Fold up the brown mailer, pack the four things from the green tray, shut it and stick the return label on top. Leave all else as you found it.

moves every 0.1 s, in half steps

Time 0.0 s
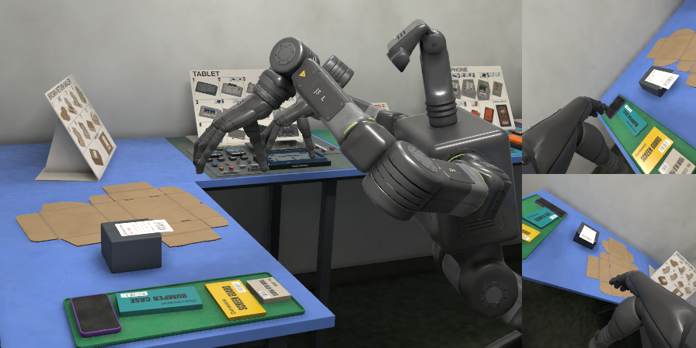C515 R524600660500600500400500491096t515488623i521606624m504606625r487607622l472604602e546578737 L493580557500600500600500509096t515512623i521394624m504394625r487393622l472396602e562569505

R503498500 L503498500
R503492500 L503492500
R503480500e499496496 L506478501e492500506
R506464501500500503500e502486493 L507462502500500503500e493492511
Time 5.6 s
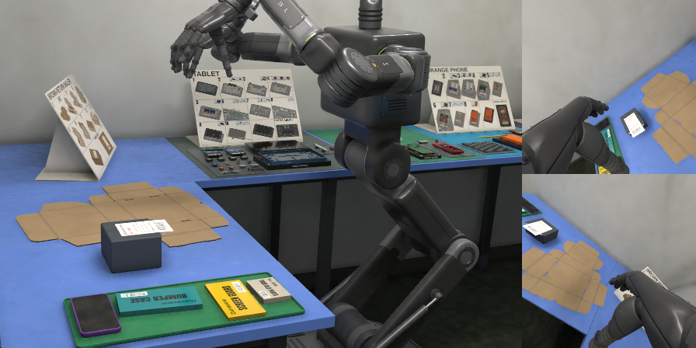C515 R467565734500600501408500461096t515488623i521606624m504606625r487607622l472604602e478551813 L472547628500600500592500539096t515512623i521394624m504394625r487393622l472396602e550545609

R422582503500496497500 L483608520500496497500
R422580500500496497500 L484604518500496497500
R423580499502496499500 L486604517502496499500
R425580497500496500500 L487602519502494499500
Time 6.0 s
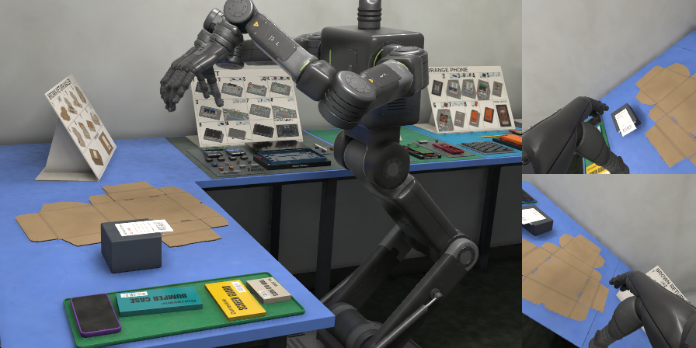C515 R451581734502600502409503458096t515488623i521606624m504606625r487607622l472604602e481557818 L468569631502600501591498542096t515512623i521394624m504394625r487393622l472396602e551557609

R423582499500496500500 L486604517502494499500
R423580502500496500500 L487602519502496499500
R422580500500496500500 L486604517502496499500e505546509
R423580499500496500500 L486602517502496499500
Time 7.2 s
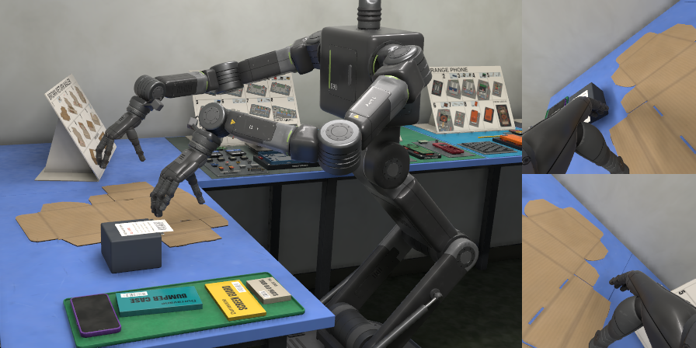C515 R407631733507600503414507450096t515488623i521606624m504606625r487607622l472604602e479576802 L459631641506600504586493551096t515512623i521394624m504394625r487393622l472396602e550585619

R482580500 L498578504
R496572498501500502500 L501568502
R502546499 L504544499
R502516499
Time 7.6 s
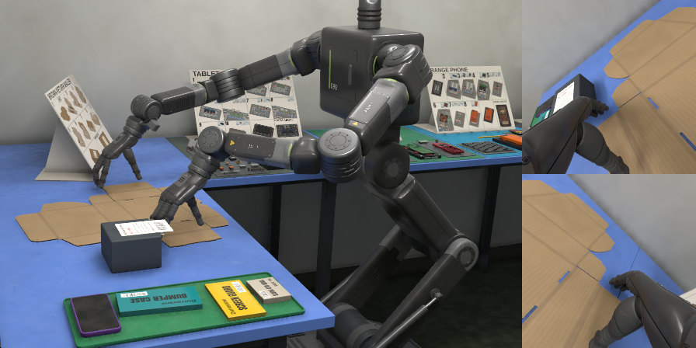C515 R405643733506600504414507449096t515488623i521606624m504606625r487607622l472604602e480581797 L459643642506600504586493550096t515512623i521394624m504394625r487393622l472396602e551590622

hold
R503498500
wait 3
R503494500 L502494499
hold
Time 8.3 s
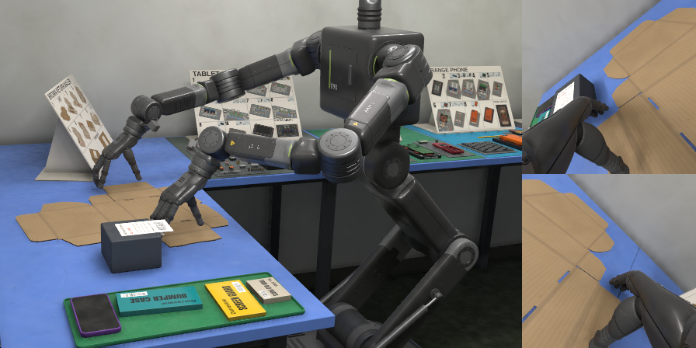C515 R405643733506600504414507449096t515488623i521606624m504606625r487607622l472604602e480581797 L459643642506600504586493551096t515512623i521394624m504394625r487393622l472396602e551590622

hold
L501498502
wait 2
R502498499 L503500500
R502502499 L503504500
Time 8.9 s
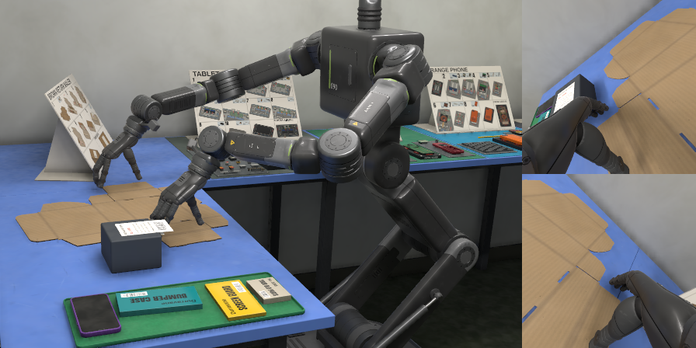C515 R405643733506600504414507450096t515488623i521606624m504606625r487607622l472604602e480581797 L459643642506600504586493551096t515512623i521394624m504394625r487393622l472396602e551590622

R504506499 L503508500
R504508499 L502508499
R503508500 L503508500
R503508500 L503508500
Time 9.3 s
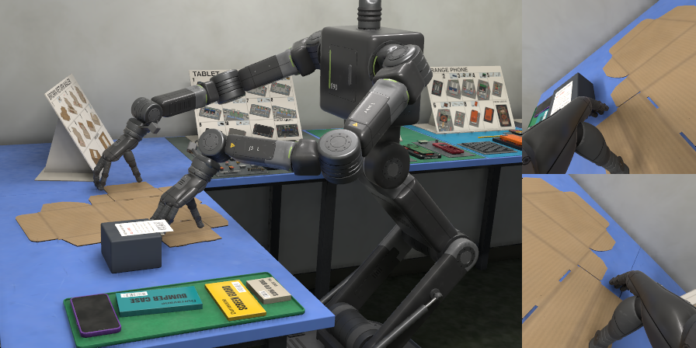C515 R405645733506600504414507450096t515488623i521606624m504606625r487607622l472604602e480582796 L459645642506600504586493550096t515512623i521394624m504394625r487393622l472396602e552591623

R503508500 L503510500
R503508500 L502510499
R503508500 L503510500
R503498500 L503498500
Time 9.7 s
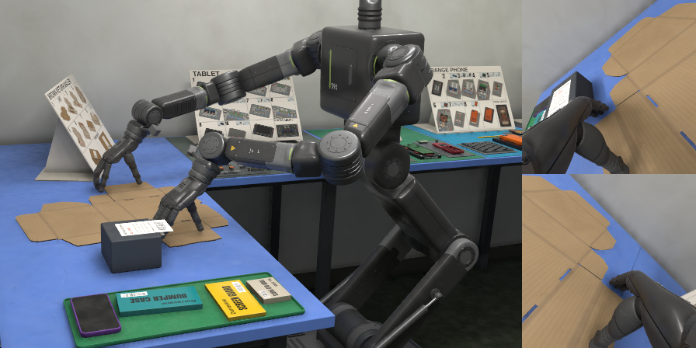C515 R405646733505600504414506450096t515488623i521606624m504606625r487607622l472604602e480583796 L459647642505600504586494551096t515512623i521394624m504394625r487393622l472396602e552592623

hold
R500496500
hold
hold
hold
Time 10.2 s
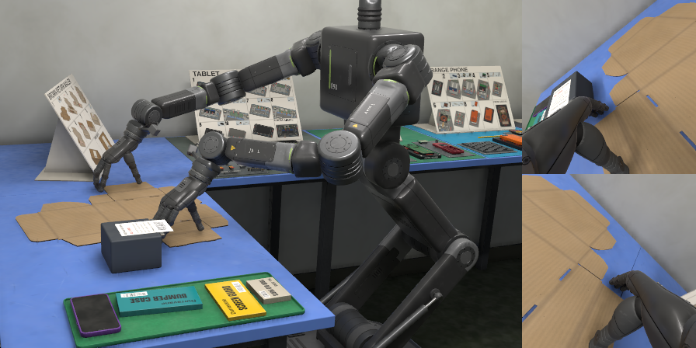C515 R405646733506600504414507449096t515488623i521606624m504606625r487607622l472604602e480582796 L459646642506600504586493551096t515512623i521394624m504394625r487393622l472396602e552592623

R515500506 L511498504
R529502513500502500500 L519500507
R539502519 L526500509499502498500
R545502520499504498500 L530500511499504498500
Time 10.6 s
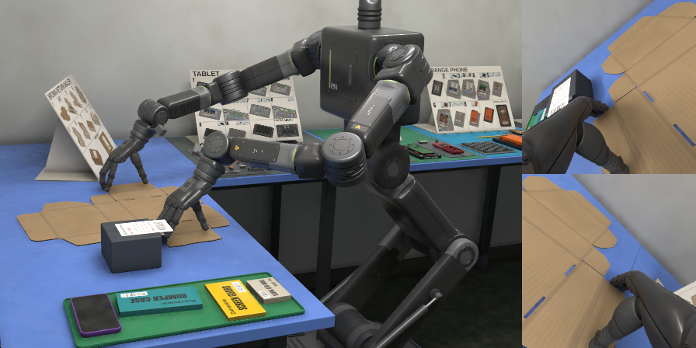C515 R411646735505600503413506450096t515488623i521606624m504608625r487607622l472604602e482583801 L462646643506600503586493550096t515512623i521394624m504393625r487393622l472396602e554592622

R552502522499506498500 L536500512500504500500
R560502525500506497500m500498501 L541500515500506500500
R567502530502506499500m500497501 L545500517502506499500
R570502530502506499500 L545498517502506499500
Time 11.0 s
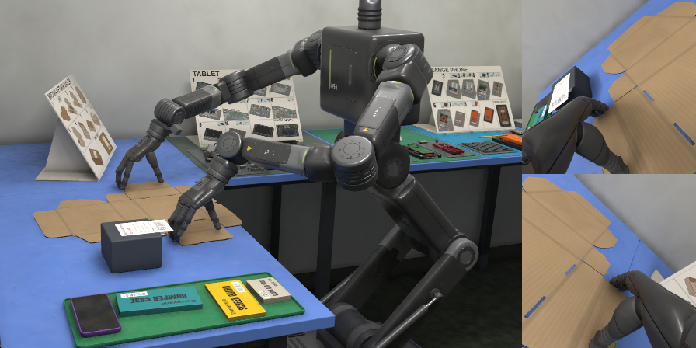C515 R422646740505600503411506454096t515488623i521606624m504608625r487607622l472604602e486584812 L470647646506600503588493546096t515512623i521394624m504393625r487393622l472396602e559593619

R568502529500506497500m500496501 L545498517502506499500m500502501
R568500529500506497500 L545500517500508500500
R567500527500508497500e524490545 L544500518500508500500e526498484
R567502527m500496500e523488543 L545500520502506499500
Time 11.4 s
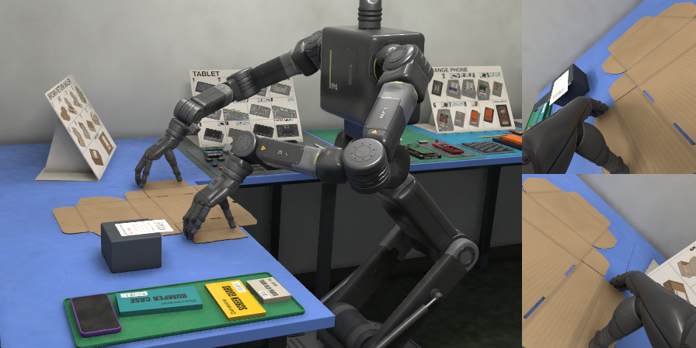C515 R435646746505600502409506458096t515488623i521606624m504606626r487607622l472604602e492583822 L479646650506600503591494542096t515512623i521394624m504393626r487393622l472396602e565594616

R562502524500506497500 L543500517500506497500m500502500
R558502522500506497500 L538500515500506497500
R551500520 L534500513
R541500518502504499500m500498501 L527500511502504499500m500502500
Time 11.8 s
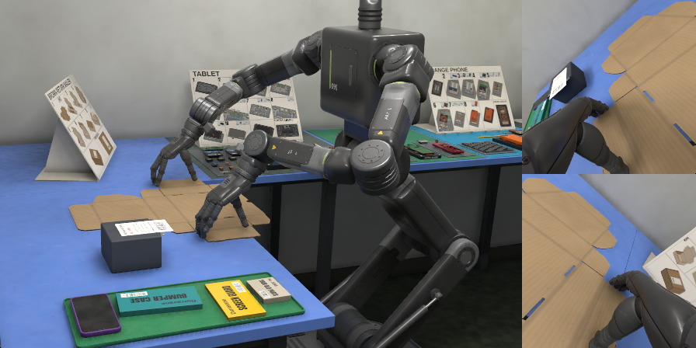C515 R444646750506600502408506461096t515488623i521606624m504605625r487607622l472604602e496581829 L485646653506600502592493539096t515512623i521394624m504393625r487393622l472396602e570594614

R527500511 L518500506
Rm500499501
hold
hold
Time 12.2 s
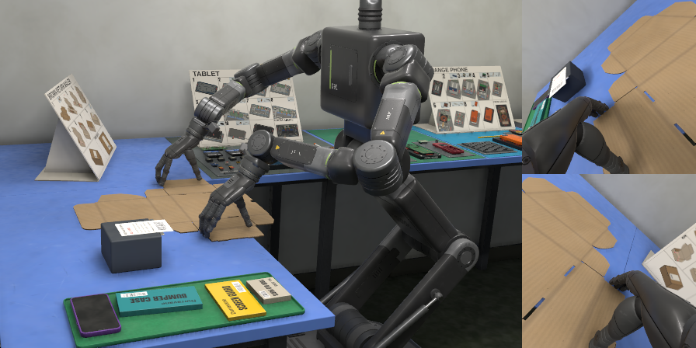C515 R447646751506600502408506462096t515488623i521606624m504606625r487607622l472604602e498581831 L487646653507600503592493538096t515512623i521394624m504394625r487393622l472396602e571594614

R501470492500494497500 L501474502500500500500t500495501i500505501r500506500l500504502
R500444482500488497500 L502452506t500489501i500511501m500501500r500511500l500508504
R496444467498476501500m500501500 L508448519498500507500t500488501i500512501r500512500l500508504
R497474459498466501500 L519466536495500512500t500487500i500512500r500512500
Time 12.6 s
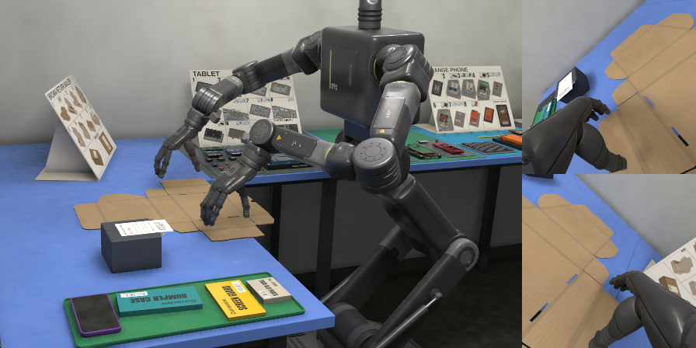C515 R447638747506600502413506452096t515488623i521606624m504605626r487607622l472604602e496579831 L488639656504600502592496538085t515501624i521406625m504395625r488404622l472403606e570593613

R496494451498460501500 L525484552494500515500t500488500i500512500r500512500l501506503
R495498450497458503500 L527494558494500518500t500488500i500512500r500512500l501509503e500522518
R493500448497458503500 L528500562494500518500t500495500i500501500m500504500r500499500l500504502e499526521
R495500450497460503500 L529500559493500519500t501484499i500506500m500509501r500498500l500502501
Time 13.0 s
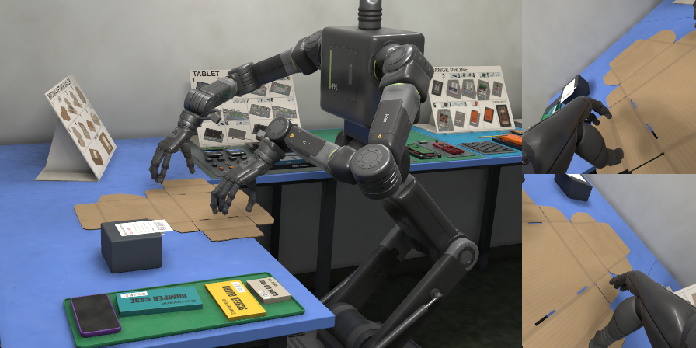C515 R446639737504600502430505429096t515488623i521606624m504606626r487607622l472604602e492579826 L493638668492600497592509538068t515489624i521416626m504397625r488413622l472410609e571597616

R496500449498460501500 L528500562493500516500t500496500i500504500m500505500r500504500l500505500
R496500449497460503500 L529500559493500516500i500505500m500508500r500505500
R496500449496458501500 L530500561493500519500m500510500r500505500
R496500449496458501500 L530502561493500519500m500512500r500503500l500503500
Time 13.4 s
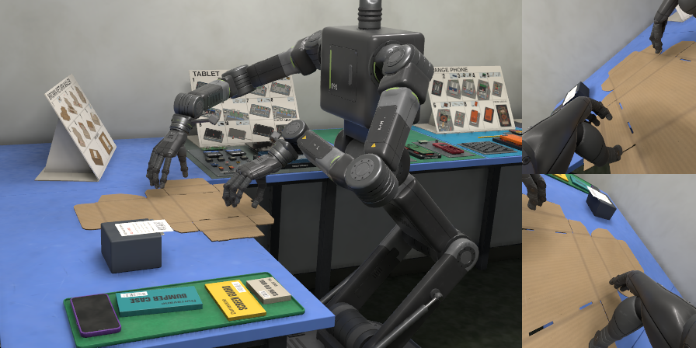C515 R445639727503600501453503412096t515488623i521606624m504606626r487607622l472604602e488580818 L498638680479597491590523537055t515485624i521420625m504408625r488417622l473416609e570604623

R496500449498460501500 L529500559493500519500m500512500r500503500
R496500449497460503500 L529500559493500516500t500497500i500502500m500501500e491530542
R496500449497458503500 L530502561493500516500t501483498i500509499m500502500e490528545
R495500450497458503500 L527504558493500516500t500501500i500500499m500502500e492528546
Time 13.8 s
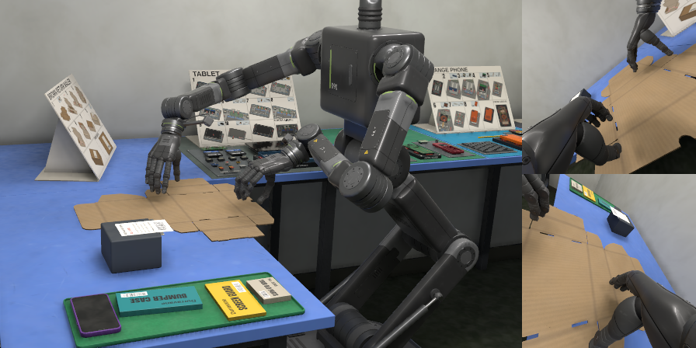C515 R444640716502600500480501402096t515488623i521606624m504606626r487607622l472604602e484582809 L503638691468594486586535536042t516477624i521425625m504414625r488420622l473418609e568611632

R496500449497460503500 L525512552494500515500i500498500m500505500
R496502451497460503500 L522520542495500512500m500505500
R497506456498462501500 L517528530m500504500
R496514461498468501500 L514532520
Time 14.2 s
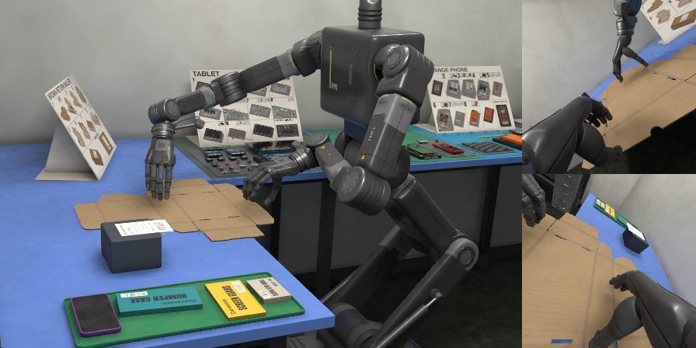C515 R443641707501600499507499400096t515488623i521606624m504606626r487607622l472604602e481583796 L506643699461591483584542535050t515485624i521421625m504420625r488420622l473418609e569616640

R500522472498480501500 L510534512
R503530482 L506534510
R504534492e503510485 L495522504
R503534495 L489512499
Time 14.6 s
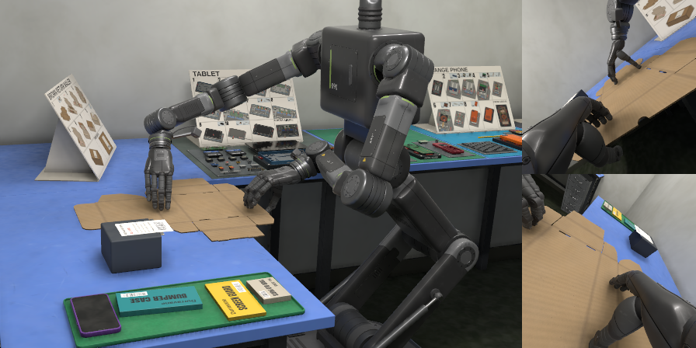C515 R443647703501600498513498401096t515488623i521606624m504606625r487607622l472604602e481586789 L506649701461591484584542535050t515486624i521421625m504421625r488420622l473418609e571618642

R503522497 L488502495
R504518502503500500500 Le493496495
Rm499502500
hold
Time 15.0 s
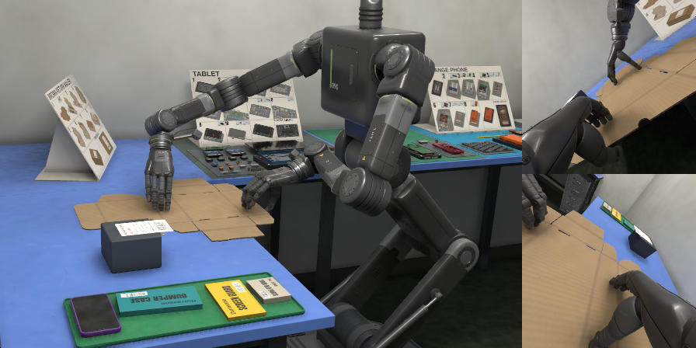C515 R443647703500600496513496401096t515487623i521606624m504605625r487607622l472604602e481586789 L505649701461591484584542535050t515486624i521421625m504421625r488420622l473418609e570617642

Rm499503500
Rt501502501
Rm499504501
L497500497
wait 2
Rm499504500 L499500498
Rt501502501m499505500
